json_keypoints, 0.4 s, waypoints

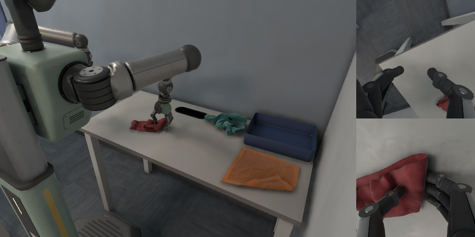R 542 -110 24, -3 16 -99, 21 -96 -16, 37, tips 0 -29 145, 23 25 147, 0 26 147, -23 28 146. L 457 303 134, 0 0 -100, 86 -51 0, 42, tips 0 31 145, 23 -103 129, 0 -29 147, -23 -103 129. Base. Camera -344 -773 726, 73 45 -52, 52 -85 -1
{"right": {"points": [546.4, -129.4, 142.1, 536.2, -82.6, 28.3, 548.6, -137.9, 19.0], "thumb": [0.0, -29.0, 145.1], "index": [23.0, 25.3, 146.9], "middle": [0.0, 26.1, 146.6], "ring": [-23.0, 27.9, 146.3]}, "left": {"points": [456.2, 303.1, 254.2, 483.5, 287.6, 134.3, 430.0, 318.9, 134.1], "thumb": [0.0, 30.6, 145.0], "index": [23.0, -102.5, 128.9], "middle": [0.0, -29.0, 146.5], "ring": [-23.0, -102.5, 128.9]}, "base": [0.0, 0.0, 0.000]}

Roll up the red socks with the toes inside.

{"right": {"points": [544.6, -121.4, 140.2, 536.4, -82.9, 24.8, 545.7, -124.5, 18.3], "thumb": [0.0, -21.6, 145.1], "index": [23.0, 15.9, 146.9], "middle": [0.0, 18.2, 146.6], "ring": [-23.0, 21.6, 146.2]}, "left": {"points": [456.4, 303.0, 254.2, 483.7, 287.6, 134.3, 430.1, 319.0, 134.1], "thumb": [0.0, 30.8, 144.9], "index": [23.0, -102.3, 129.1], "middle": [0.0, -29.1, 146.4], "ring": [-23.0, -102.3, 129.1]}}
